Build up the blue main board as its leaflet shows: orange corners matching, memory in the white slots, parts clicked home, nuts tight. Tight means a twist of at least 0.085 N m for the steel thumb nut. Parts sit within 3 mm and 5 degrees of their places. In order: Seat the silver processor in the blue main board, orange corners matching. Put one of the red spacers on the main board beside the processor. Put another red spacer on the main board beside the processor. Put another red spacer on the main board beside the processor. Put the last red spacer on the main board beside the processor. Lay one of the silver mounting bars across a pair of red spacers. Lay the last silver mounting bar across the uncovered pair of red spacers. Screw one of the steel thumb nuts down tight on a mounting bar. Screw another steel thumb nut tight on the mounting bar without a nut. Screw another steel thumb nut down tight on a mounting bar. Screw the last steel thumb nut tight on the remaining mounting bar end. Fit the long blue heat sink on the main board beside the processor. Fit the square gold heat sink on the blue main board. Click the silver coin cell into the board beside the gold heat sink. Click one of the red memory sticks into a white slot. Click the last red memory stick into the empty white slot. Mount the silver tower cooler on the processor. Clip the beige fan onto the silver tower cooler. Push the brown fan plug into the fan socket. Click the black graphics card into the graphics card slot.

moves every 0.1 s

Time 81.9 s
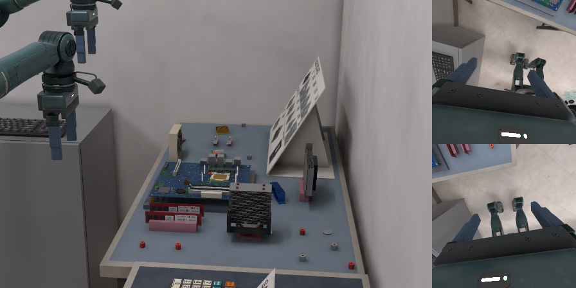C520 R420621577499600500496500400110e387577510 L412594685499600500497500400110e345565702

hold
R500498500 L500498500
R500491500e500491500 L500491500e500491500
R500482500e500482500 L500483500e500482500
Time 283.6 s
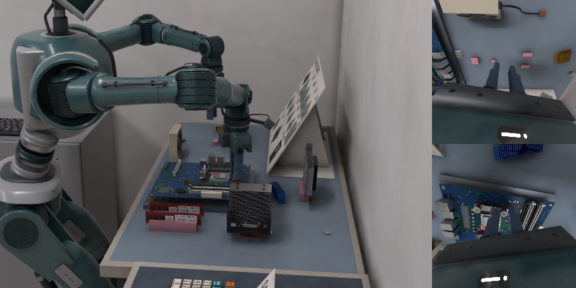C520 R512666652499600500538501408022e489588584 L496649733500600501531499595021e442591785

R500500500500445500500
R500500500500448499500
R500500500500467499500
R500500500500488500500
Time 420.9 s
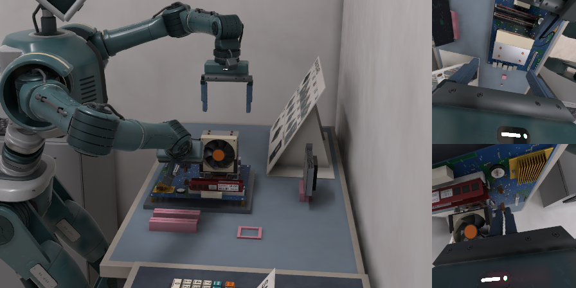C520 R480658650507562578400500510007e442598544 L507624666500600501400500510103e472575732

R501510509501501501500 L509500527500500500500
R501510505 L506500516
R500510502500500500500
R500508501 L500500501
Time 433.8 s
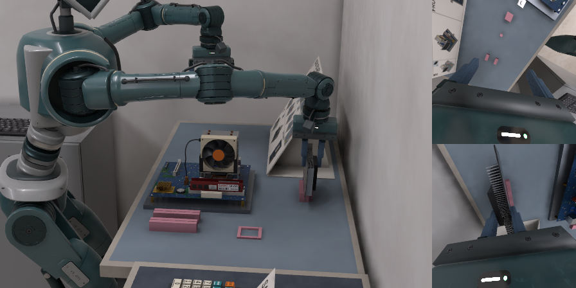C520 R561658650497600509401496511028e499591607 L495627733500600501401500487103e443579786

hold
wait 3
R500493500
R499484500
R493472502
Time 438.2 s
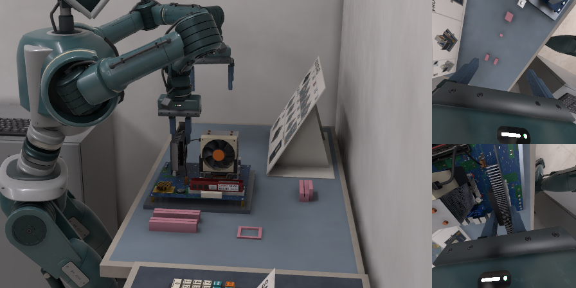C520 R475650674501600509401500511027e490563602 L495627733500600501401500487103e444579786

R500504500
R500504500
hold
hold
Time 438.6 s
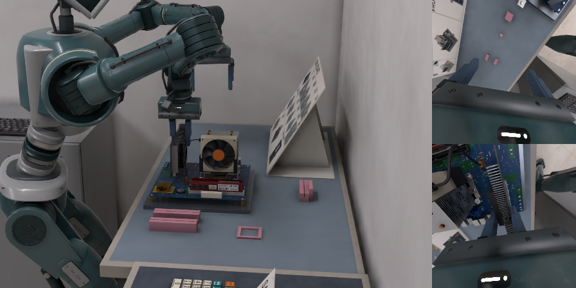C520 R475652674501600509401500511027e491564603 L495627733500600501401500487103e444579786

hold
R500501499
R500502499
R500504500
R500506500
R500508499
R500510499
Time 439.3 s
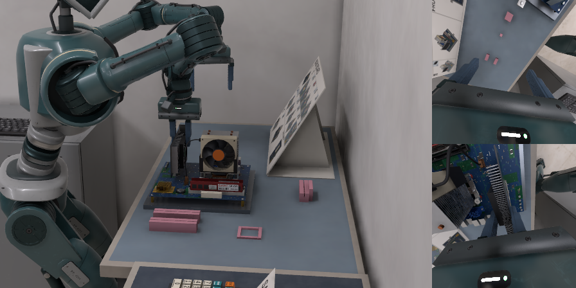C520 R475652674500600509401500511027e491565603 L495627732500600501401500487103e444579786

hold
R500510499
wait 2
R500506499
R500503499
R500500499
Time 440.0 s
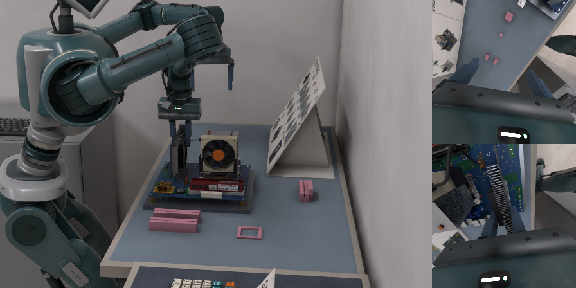C520 R475652674501600509401500510027e491565603 L495627733500600501401500487103e444579786

R500497499
R500496499
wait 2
R500497499500500500513
hold
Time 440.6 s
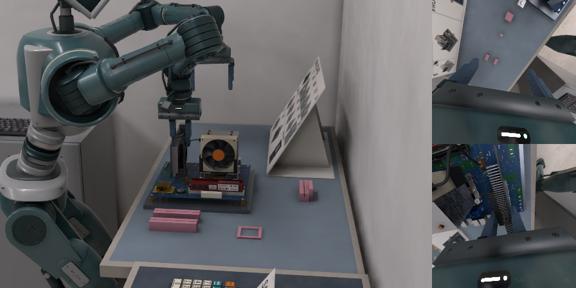C520 R475652674501600509401500511032e491565603 L495627733500600501401500487103e443579786

hold
hold
hold
hold
R499496500
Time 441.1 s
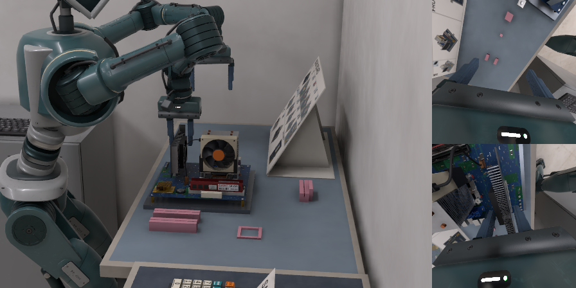C520 R475651674500600509401500511040e491564602 L495627732500600501401500487103e444579786

R499489500
R500482500
R500476500
R501469499e489486491
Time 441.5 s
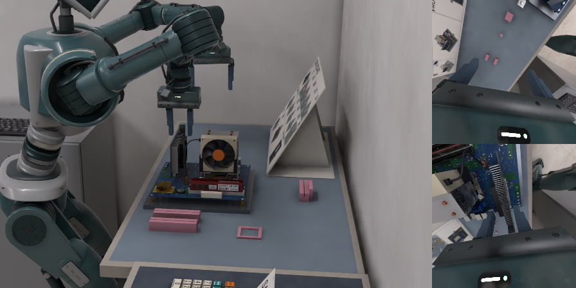C520 R475642674501600509401500511040e489562600 L495627732500600501401500487103e443579786

R502463496e487484487
R504461491
R507462484
R509469482
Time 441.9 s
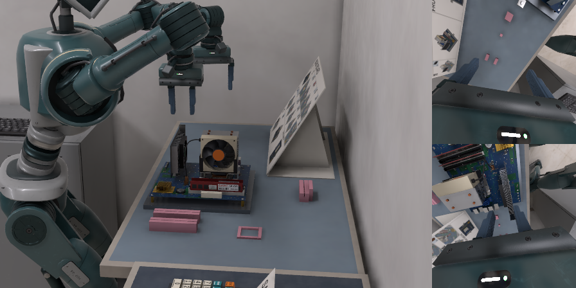C520 R478626669501600509401500511040e483557592 L495627733500600501401500487103e444579786

R508477485
R504486491
hold
hold
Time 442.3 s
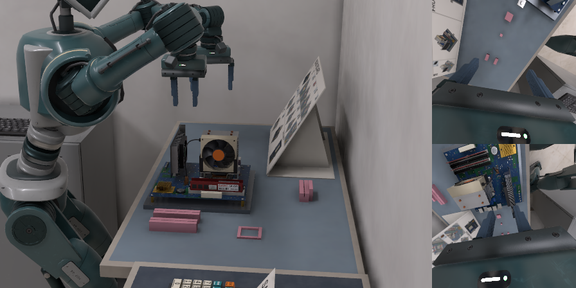C520 R479621666500600509401499510040e480556586 L495627733500600501401500487103e444579786

hold
hold
hold
hold
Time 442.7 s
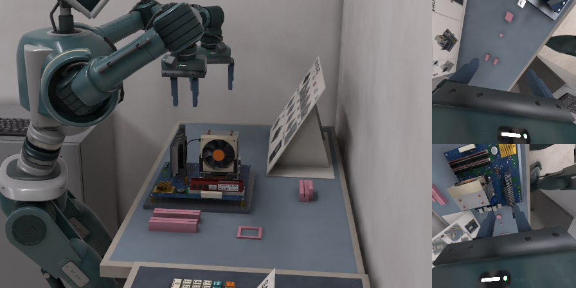C520 R479621666500600509401500510040e480556586 L495627733500600501401500487103e444579786

hold
hold
hold
hold
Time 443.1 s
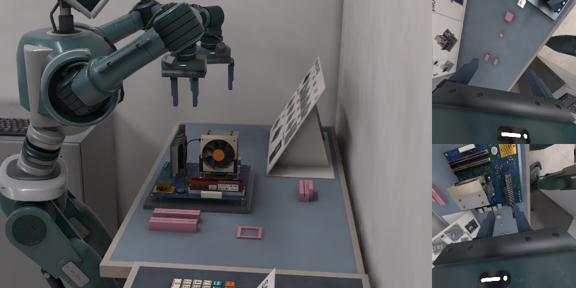C520 R479621666500600509401499510040e480556586 L495627733500600501401500487103e444579786

done
